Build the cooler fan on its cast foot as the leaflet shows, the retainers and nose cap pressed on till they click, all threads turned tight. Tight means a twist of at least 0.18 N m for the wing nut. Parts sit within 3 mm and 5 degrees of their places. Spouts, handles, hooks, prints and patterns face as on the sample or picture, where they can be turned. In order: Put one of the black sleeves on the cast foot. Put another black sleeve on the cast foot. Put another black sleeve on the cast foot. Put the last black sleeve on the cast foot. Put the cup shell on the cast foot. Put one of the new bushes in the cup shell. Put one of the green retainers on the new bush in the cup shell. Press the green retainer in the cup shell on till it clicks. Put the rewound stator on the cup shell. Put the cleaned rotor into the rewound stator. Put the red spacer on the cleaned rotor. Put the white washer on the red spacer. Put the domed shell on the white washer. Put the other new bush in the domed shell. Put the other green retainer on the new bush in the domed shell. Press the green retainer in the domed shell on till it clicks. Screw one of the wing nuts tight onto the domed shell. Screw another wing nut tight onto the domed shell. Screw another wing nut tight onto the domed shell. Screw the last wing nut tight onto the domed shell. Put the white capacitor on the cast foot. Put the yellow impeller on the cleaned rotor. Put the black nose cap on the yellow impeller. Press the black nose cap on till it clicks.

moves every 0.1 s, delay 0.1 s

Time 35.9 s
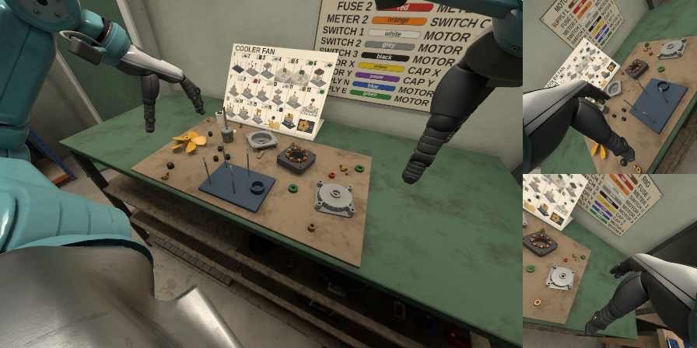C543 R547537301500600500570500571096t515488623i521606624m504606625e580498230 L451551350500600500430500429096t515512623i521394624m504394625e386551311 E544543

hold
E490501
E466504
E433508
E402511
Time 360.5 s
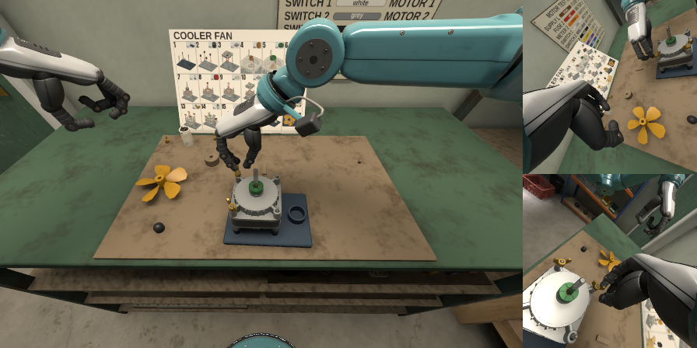C548 R486571322499600500401499515007t515535625i526557625m506558626e580520298 L426553328500600500429500430013t517473606i517433607m506457575e375553273 E500548

hold
R502499499t500496500i494486493m500504500
R500499499t500492500i495492494m500509500
R500498499i496494494
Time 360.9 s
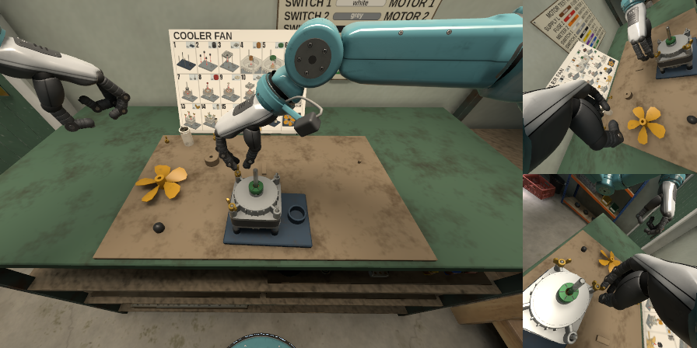C548 R486571322499600500401499514012t515532625i521556624m506561626e579520299 L426552328500600500429500430013t517473606i517433607m506457575e375553273 E500548

R501497500501500499500i498496496
Ri499498498
Ri500500499
Ri501501500
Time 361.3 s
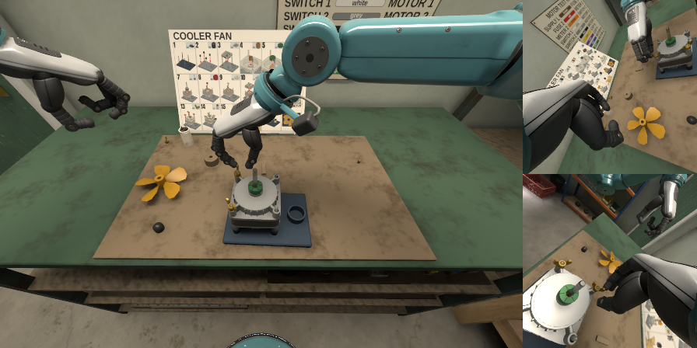C548 R486570322500600500401500514020t515528625i520559622m506567626e578520299 L426552328500600500429500430013t517473606i517433607m506457575e375553273 E500548

Ri501503501
Ri501503502
Ri502504502
Ri502505502
R500495500i502505502e499496499
R500486500e499493498
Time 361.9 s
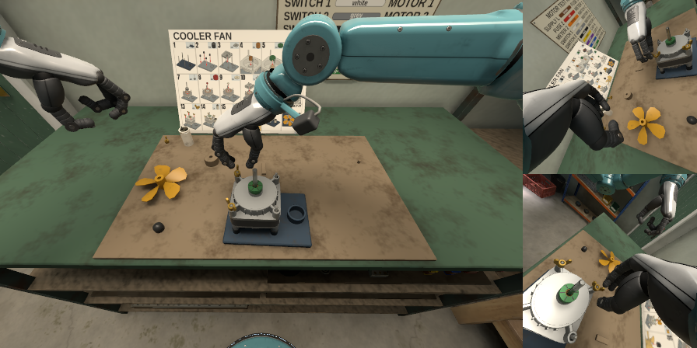C548 R486569322500600500401500514023t515528625i523565625m506567626e578519299 L426552328500600500429500430013t517473606i517433607m506457575e375553273 E500548

R500475500e500488496
R500465500e499486495
R500464500e498486495
R500471500e498489496
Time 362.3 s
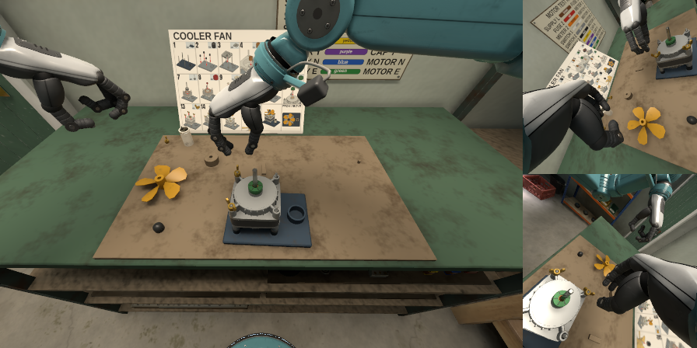C548 R486557322500600501401500514024t515528625i523566626m506567626e578514297 L426553328500600500429500430013t517473606i517433607m506457575e375553273 E500548

R500484500e497491497
R499493500e499497499
R500498500e500500500
hold
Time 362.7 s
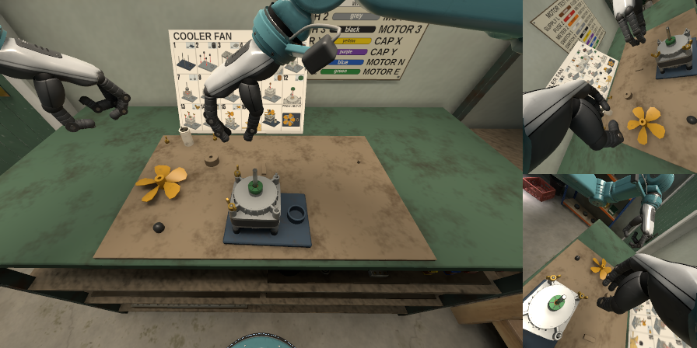C548 R486553322500600501401500514024t515528625i523566626m506567626e577512296 L426553329500600500429500430013t517473606i517433607m506457575e375553273 E500548

hold
B500501499
B501508489
B503522472
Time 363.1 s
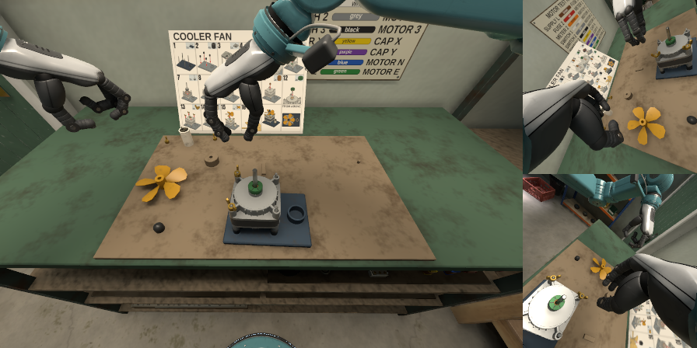C548 R486553322500600501401500514024t515528625i523566626m506567626e577512297 L425553329500600500429500430013t517473606i517433607m506457575e374553273 E500548

B506534456
B507539451
B506534457
B504521473
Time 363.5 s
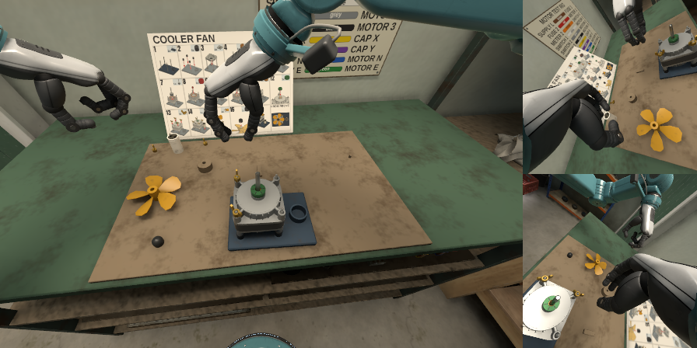C548 R486553322500600501401500514024t515528625i523566626m506567626e577512296 L426553328500600500429500430013t517473606i517433607m506457575e375553273 E500548

hold
hold
hold
hold
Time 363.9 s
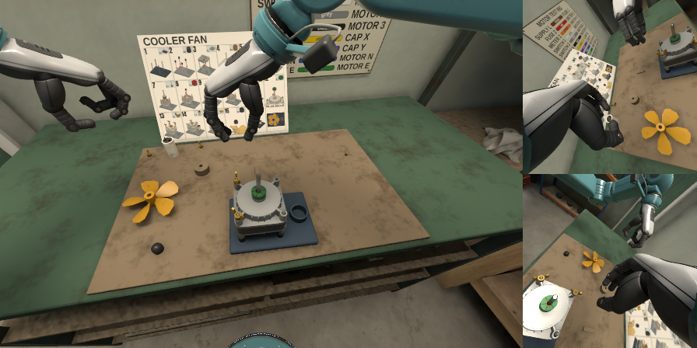C548 R486553322500600501401500514024t515528625i523566626m506567626e577512296 L426553328500600500429500430013t517473606i517433607m506457575e375553273 E500548

hold
hold
R504493500500501500500 L504500507500502500500
R510488501500502500500 L508500515500504500500
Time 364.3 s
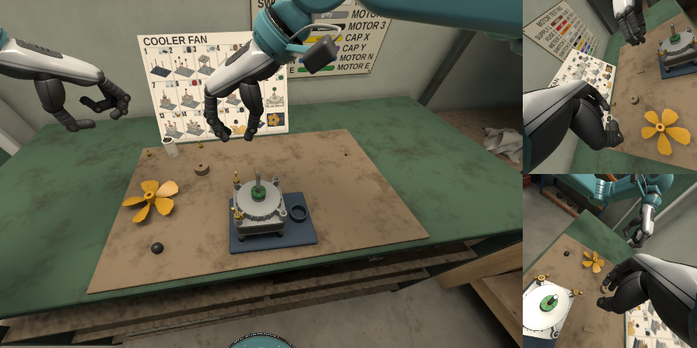C548 R486552322500600501401500515024t515528625i523566626m506567626e577512296 L426553329500600500428500430013t517473606i517433607m506457575e375553274 E500548

R525490502500506500500 L514500526500508500500
R541497503500509500500 L518500534500510500500
R551501504500511500500e543501480 L520500538501511501500
R555503504500512500500e543503477 L519500536501510501500
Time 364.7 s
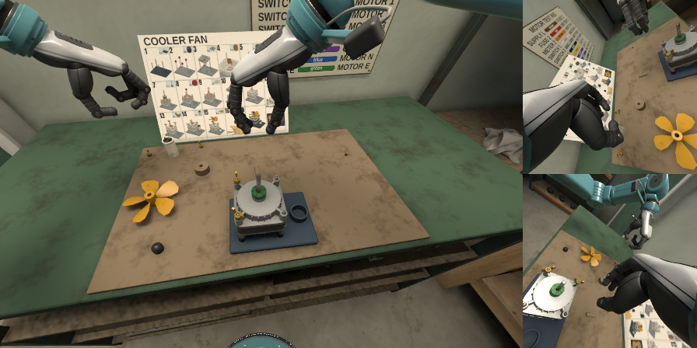C548 R501550323500600501403499526024t515528625i523566626m506567626e590512291 L433553342500600499420500440013t517473606i517433607m506457575e385552285 E500548

R555502504499512500500e543506474 L513500527501508500500
R555503504499512500500e539509474 L509500518501505500500
R555502504500512499500e537510472 L504500509
R555502504500513499500e534511471 L502499503
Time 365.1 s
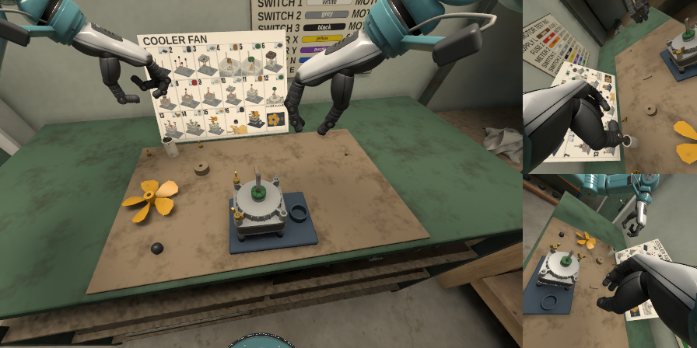C548 R524551325499600501409499542024t515528625i523566626m506567626e607515279 L437553351500600500415500447013t517473606i517433607m506457575e392550291 E500548

R556503504499513500500e531511469 L500500500500500500500
R555503505499512500500
R555502505500512499500
R554501504500512499500
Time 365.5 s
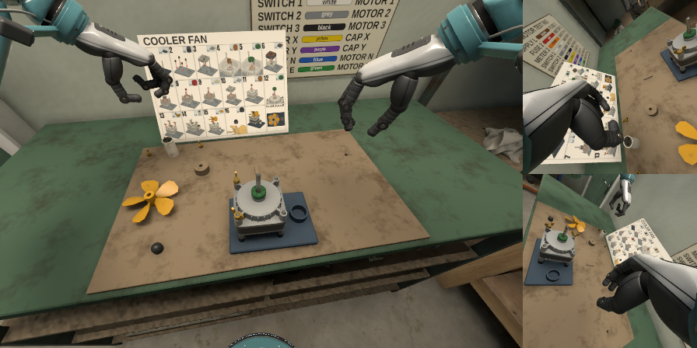C548 R547552327499600500419499558024t515528625i523566626m506567626e619520267 L437553351500600500415500447013t517473606i517433607m506457575e392550291 E500548

R551502503500512499500
R546503504500510500500
R535502503500508500500
R523501502500505499500
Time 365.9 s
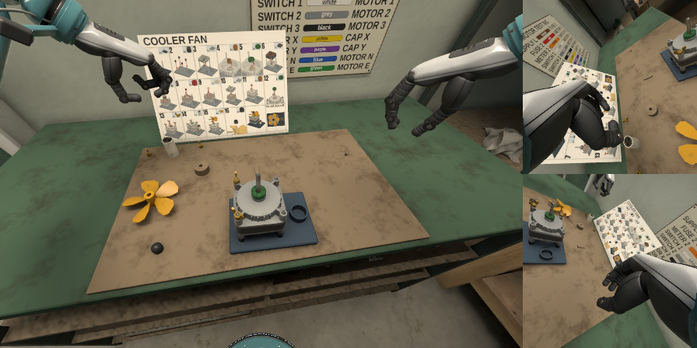C548 R566553328499600500428499569024t515528625i523566626m506567626e625526258 L437553351500600500415500447013t517473606i517433607m506457575e392550291 E500548

R511500501
hold
hold
hold
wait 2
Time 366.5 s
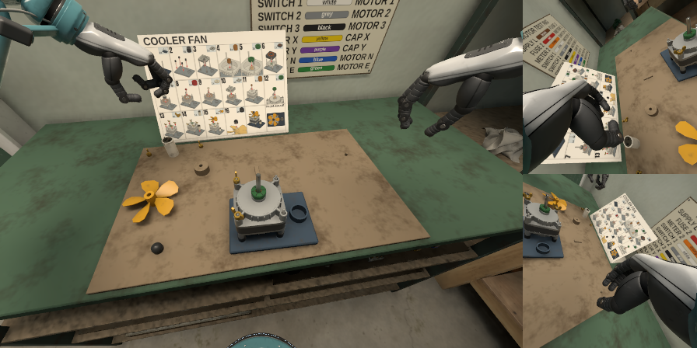C548 R569553328500600500429500571024t515528625i523566626m506567626e626527257 L437553351500600500415500447013t517473606i517433607m506457575e392550291 E500548

R499500500
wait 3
Lt500501501i500499502
Lt501506509i499491511m499499511
Lt502520517i502477517m498489531
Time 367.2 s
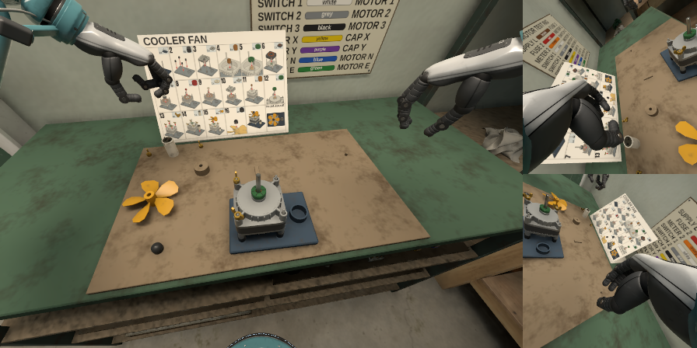C548 R569553328500600500429500571024t515528625i523566626m506567626e626527257 L437553351500600500415500447016t517474609i517430612m506457577e392550291 E500548

Lt501530516i502467513m499460546
Lt498531507i505475505m501441537
Lt498520501i506488501m502454518
Lt497509499i505494499m502474502
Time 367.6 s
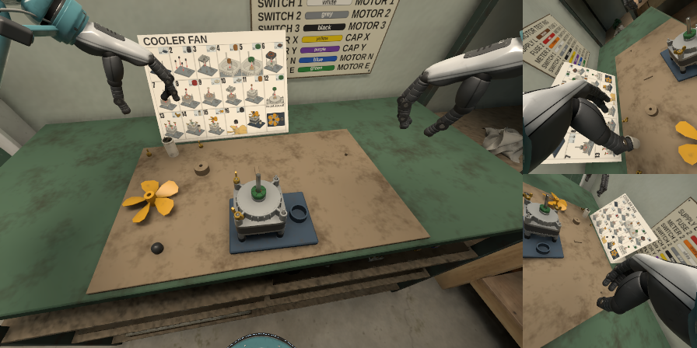C548 R569553328500600500429500571024t515528625i523566626m506567626e626527257 L437553351500600500415500447092t517508624i521397625m506405626e392550291 E500548

Lt498504499m501489499
Lm500494500
hold
hold
hold
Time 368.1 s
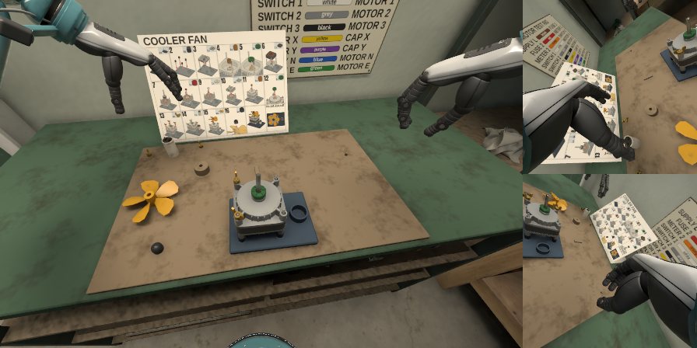C548 R569553328500600500429500571024t515528625i523566626m506567626e626527257 L437553351500600500415500447096t515512623i524394624m506394625e392550291 E500548

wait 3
L502505504500501500500t500491501i500507501m500503500
L505512510500503500500t500486501i500513501m500509500
L508521517500505500500t500484501i500515501m500512500
L511527522500506500500t500486500i500513500m500512500
L513533526500507500500t500486500i500512500m500512500
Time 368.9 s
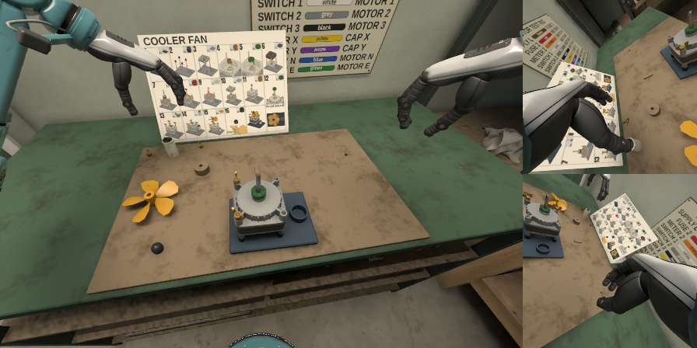C548 R569553328500600500429500571024t515528625i523566626m506567626e626527257 L439559356500600500413500451076t515497624i524409625m506404625e396552294 E500548

L515536529500508500500t500486500i500512500m500512500
L516537530500509500500t500487500i500512500m500512500
L515537528500508501500t500489500i500512500m500512500
L511536522501506501500t500491500i500512500m500512500
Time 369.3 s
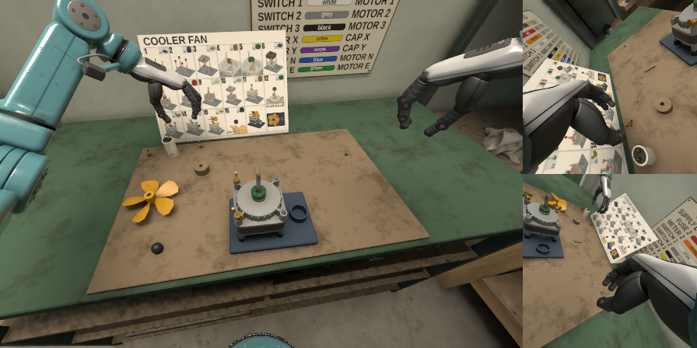C548 R569553328500600500429500571024t515528625i523566626m506567626e626527257 L445574367500600499407499462045t515481624i524424625m506419625e408553299 E500548

L507534515501504500500t500493500i500505500m500512500
L503527508t500499500i500504500m500505500
L501518503t500498500m500505500
L501509500t501492498i499506498m500504498
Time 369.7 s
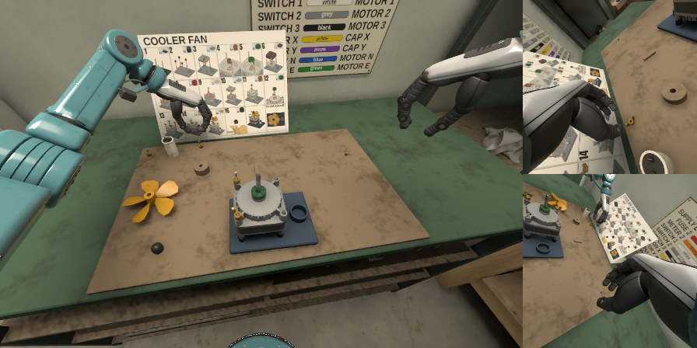C548 R569553328500600500429500571024t515528625i523566626m506567626e626527257 L448586373500600499406499467028t515474624i524432625m506431625e413555301 E500548

Lt500499500i500501500m500502500
L500500500t501494498i499504499m500504499
Lt501485495i499508498m500508497
Lt500499500i500501500m500501500
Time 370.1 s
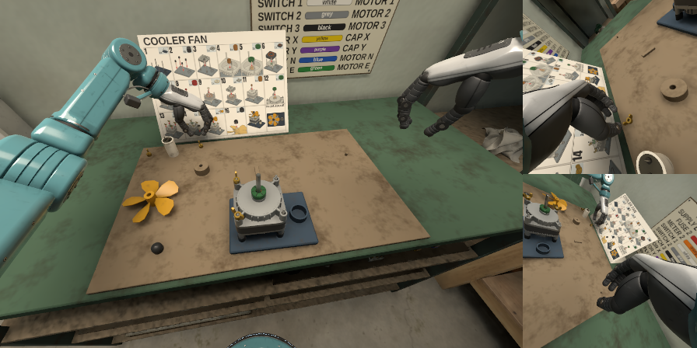C548 R569553328500600500429500571024t515528625i523566626m506567626e626527257 L448588373499600500406499467018t516469623i523436625m506435624e413556301 E500548

Lt499507502i501495501m500497501
hold
Lm500498501
Lm500499501
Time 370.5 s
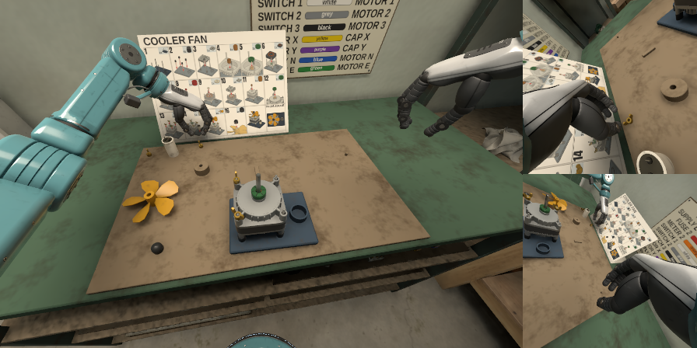C548 R569553328500600500429500571024t515528625i523566626m506567626e626527257 L448588373499600500406499467022t515471624i524434625m506434625e413556301 E500548

L500501500
L500503498500497500500
L501506497500493500500
L501508496500490500500
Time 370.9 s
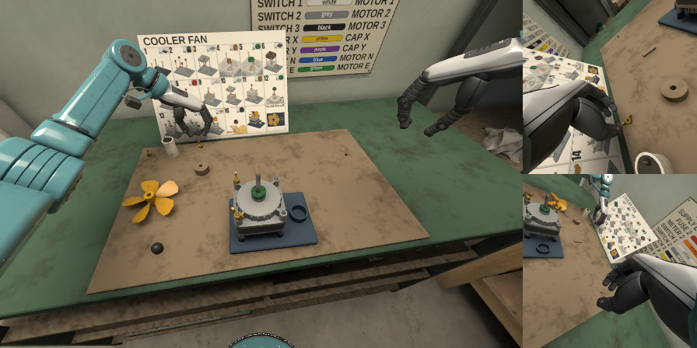C548 R569553328500600500429500571024t515528625i523566626m506567626e626527257 L449589372499600500407499463024t515472624i524433625m506433625e411558300 E500548

L501510495500489500500
L502510495500488500500
L501510496500490500500
L501510497500493500500
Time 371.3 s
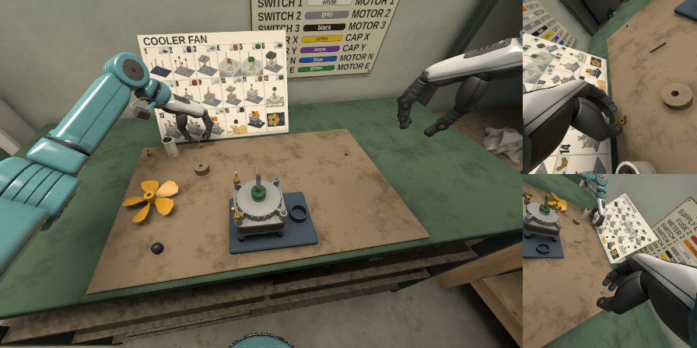C548 R569553328500600500429500571024t515528625i523566626m506567626e626527257 L449593370499600500414499448024t515472624i524433625m506433625e407564296 E500548

L500511498
L500511499
L500508500500500500500
hold
